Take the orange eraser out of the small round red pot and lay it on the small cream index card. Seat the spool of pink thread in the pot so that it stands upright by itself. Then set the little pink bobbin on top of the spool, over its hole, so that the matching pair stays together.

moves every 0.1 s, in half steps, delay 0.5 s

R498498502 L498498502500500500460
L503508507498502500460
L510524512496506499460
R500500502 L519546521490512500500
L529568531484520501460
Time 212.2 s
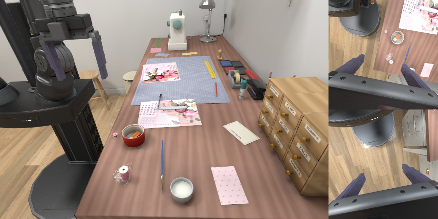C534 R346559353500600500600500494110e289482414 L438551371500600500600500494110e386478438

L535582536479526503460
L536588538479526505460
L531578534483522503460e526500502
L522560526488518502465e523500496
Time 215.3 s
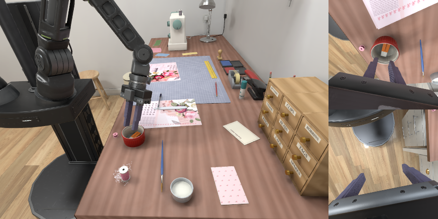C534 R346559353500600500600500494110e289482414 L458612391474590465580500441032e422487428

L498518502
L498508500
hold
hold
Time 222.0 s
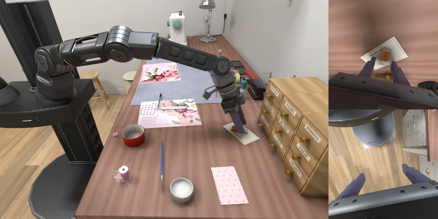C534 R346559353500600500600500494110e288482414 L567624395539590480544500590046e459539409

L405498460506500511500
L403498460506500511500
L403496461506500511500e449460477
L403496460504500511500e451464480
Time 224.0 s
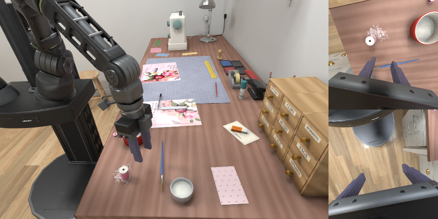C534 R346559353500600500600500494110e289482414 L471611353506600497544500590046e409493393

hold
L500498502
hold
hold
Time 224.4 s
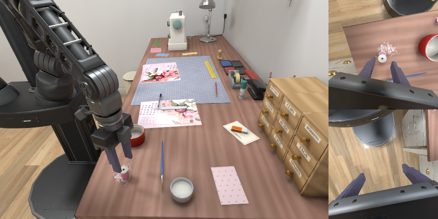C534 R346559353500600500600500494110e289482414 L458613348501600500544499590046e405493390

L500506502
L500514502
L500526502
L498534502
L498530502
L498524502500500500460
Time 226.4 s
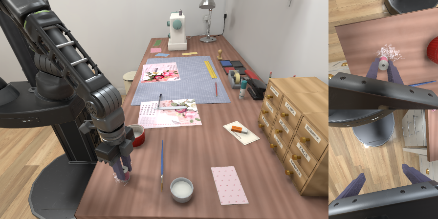C534 R346559353500600500600500494110e289482414 L457624347500600500544500590025e407498384

L502452575e500460571
L503472592e508466576
L502490598e510474575
L500498597e500480561
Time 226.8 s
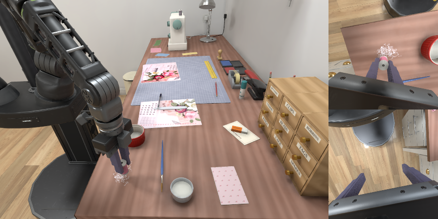C534 R346559353500600500600500494110e289482414 L457615349501600500544500590025e406495389

L500500595e482486536
L499504593
L500508583
L502512561500500500500
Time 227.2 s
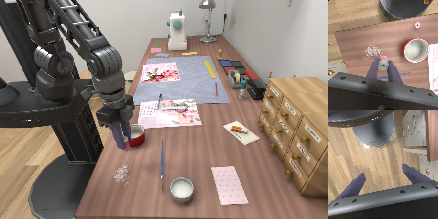C534 R346559353500600500600500494110e289482414 L458606366500600499544500590025e406486405

L500514536
L499510516
hold
hold
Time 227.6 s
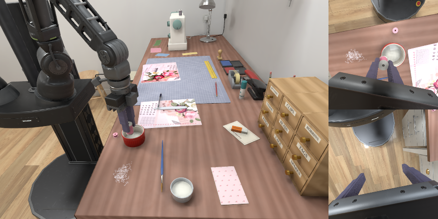C534 R346559353500600500600500494110e289482414 L459608386500600500544500590025e404482414

hold
L498508502
L498520502
L499532504
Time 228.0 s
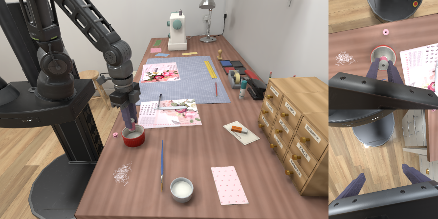C534 R346559353500600500600500494110e289482414 L459610392500600499544501590025e404482416

L499540504
L498538502500500500500e560514538
L498530500e562516555
L500516500e543514546
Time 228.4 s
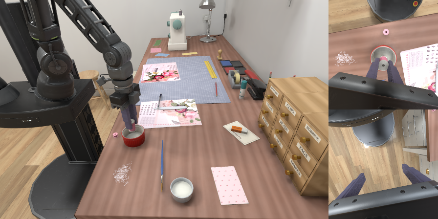C534 R346559353500600500600500494110e289482414 L459612392500600500545500590025e405482416

L500506500500500498513e520510524
L498502500e509504508
hold
hold
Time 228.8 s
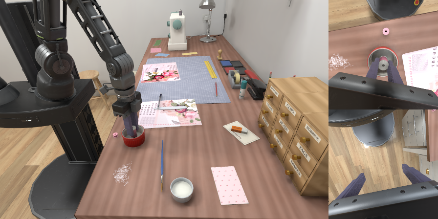C534 R346559353500600500600500494110e289482414 L459620393499600500545500590025e416485421

hold
hold
hold
hold
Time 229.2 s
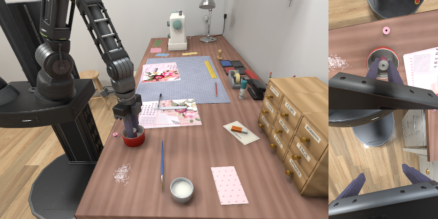C534 R346559353500600500600500494110e289482414 L459622392500600500545500590025e422487428

L498484502
L495468503500500502500
L485452508502502502500
L472440510501502504500
L444458517501500506500
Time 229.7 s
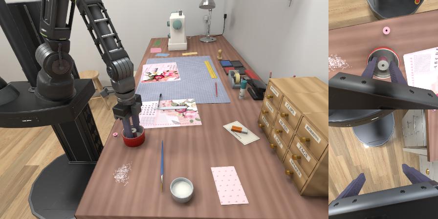C534 R346559353500600500600500494110e289482414 L459622392500600500544500590038e422487428

L422488528503500509500
L420516529505500509500
L433532525505500509500
L459534515503500507500
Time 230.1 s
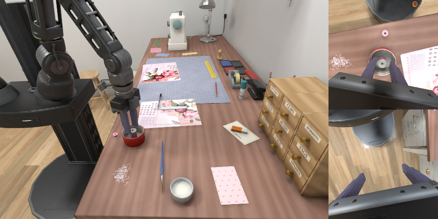C534 R346559353500600500600500494110e289482414 L457614393499600501545499589038e410483417

L481530507501500504500
L493516503
hold
hold
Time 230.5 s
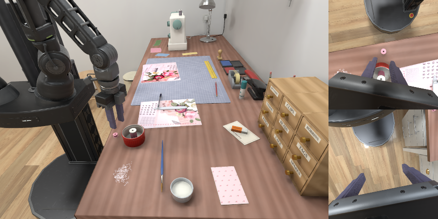C534 R346559353500600500600500494110e289482414 L442614398494600503545500589038e395481413

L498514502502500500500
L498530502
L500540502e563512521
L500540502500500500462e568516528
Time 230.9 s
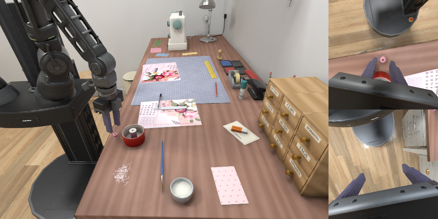C534 R346559353500600500600500494110e289482414 L438619400491600504545500589038e399481413

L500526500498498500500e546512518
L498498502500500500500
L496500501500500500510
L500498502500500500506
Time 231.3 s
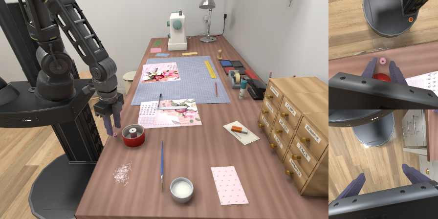C534 R346559353500600500600500494110e289482414 L438624400491599505545499589038e404482414

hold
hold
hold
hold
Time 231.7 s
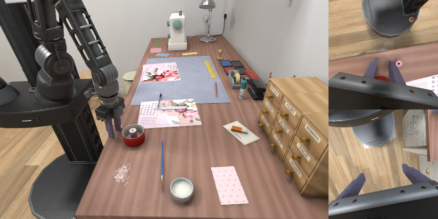C534 R346559353500600500600500494110e289482414 L438627400490599506545499589028e412484417

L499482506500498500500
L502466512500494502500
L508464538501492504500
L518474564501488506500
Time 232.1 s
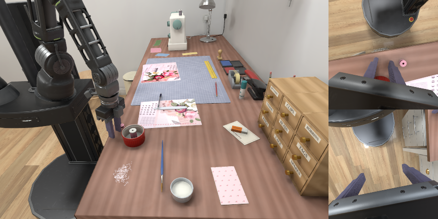C534 R346559353500600500600500494110e289482414 L438627400490599506545499589036e412484417

L518486562501490504500
L512496547502494502500
L504500525
hold
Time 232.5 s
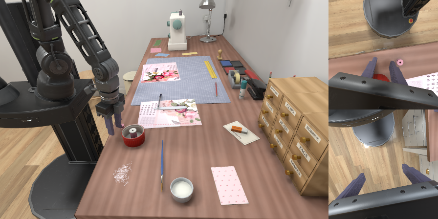C534 R346559353500600500600500494110e289482414 L439622402489599505543500591038e407483416

L497498504
hold
hold
L498512500
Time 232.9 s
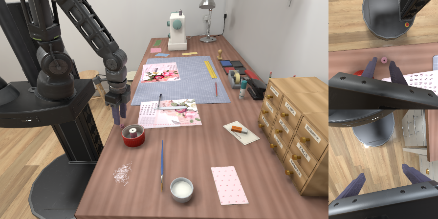C534 R346559353500600500600500494110e289482414 L443620414486599505537501593038e406482417

L498526500
L500534502
L500534502500500500462
L500524500
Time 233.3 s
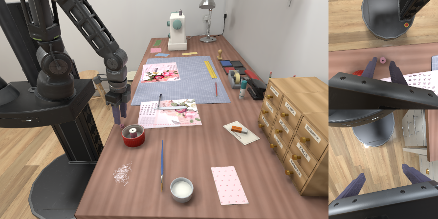C534 R346559353500600500600500494110e289482414 L442620414486599506537500593038e406482417

L500512500
hold
L498498500
hold
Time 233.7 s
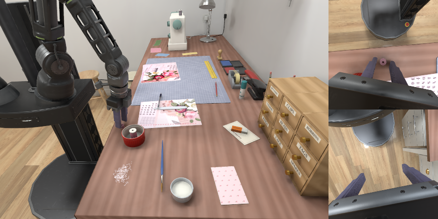C534 R346559353500600500600500494110e289482414 L442626414485599506537500593038e413484420

hold
hold
hold
hold
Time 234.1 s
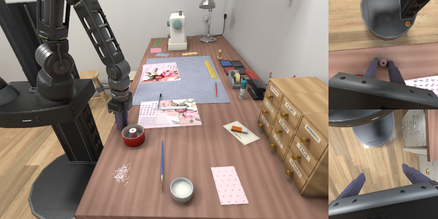C534 R346559353500600500600500494110e289482414 L443629414485599506537500593027e419485425

L498500502
hold
L497500504
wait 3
L498486502
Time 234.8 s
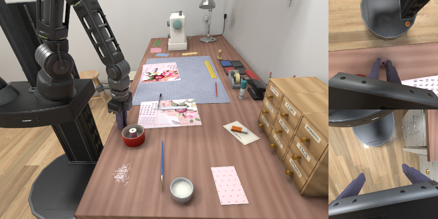C534 R346559353500600500600500494110e289482414 L443629414485599506537500593019e419485425

L495470503
L496448501
L500430498
L513426480
L529434462
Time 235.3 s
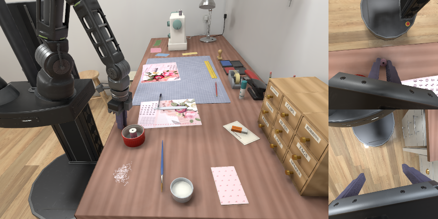C534 R346559353500600500600500494110e289482414 L443629414485599506537500593019e419485425

L543456446
L551478436e544504515
L551496436
L546504443
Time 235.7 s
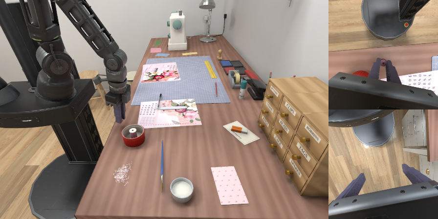C534 R346559353500600500600500494110e289482414 L443618414486599506537500593019e403482414

L531512459
L518514477
L508508489
hold
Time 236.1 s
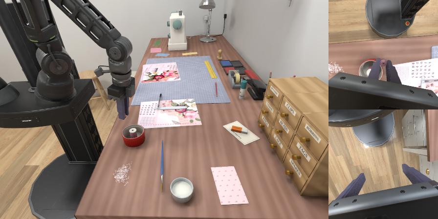C534 R346559353500600500600500494110e289482414 L451608403485599506537500593019e402482412

hold
hold
L500504502e495500483
L498512502e493502466
